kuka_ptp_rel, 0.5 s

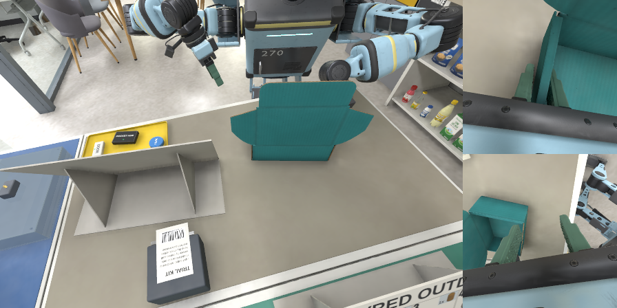R joints 151 65 -93 113 -59 89 -62, 440 -259 187, 4 34 -94, -91 -38 -17, 60. L joints 137 28 -107 109 -113 72 -93, 576 93 31, 52 0 -85, 0 -100 0, 19. Torso joints 325. Base. Camera 1064 -154 587, -61 -8 -78, -5 100 -7

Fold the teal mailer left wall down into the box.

R: PTP_REL {A1 0.05, A2 0.02, A3 0.03, A4 0.10, A5 0.02, A6 0.01, A7 0.09}
L: PTP_REL {A1 1.21, A2 0.83, A3 2.13, A4 -1.52, A5 5.77, A6 0.44, A7 -3.76}
L: GRIP(28.5)
